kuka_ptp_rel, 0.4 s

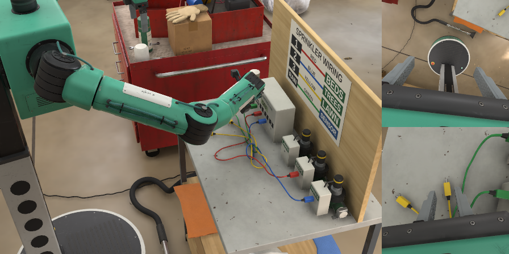R joints 64 28 -79 65 99 -67 -73, 680 -116 58, -10 49 -86, 98 20 0, 34. L joints 101 39 -80 124 -74 99 -93, 430 123 391, 0 0 -100, 0 -100 0, 110. Torso joints 767. Base. Camera -29 -1411 1167, 30 72 -62, 91 -41 -4

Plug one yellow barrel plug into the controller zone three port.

R: PTP_REL {A1 -1.67, A2 -2.29, A3 -1.38, A4 -3.13, A5 -0.63, A6 3.00, A7 -0.48}
R: GRIP(26.8)
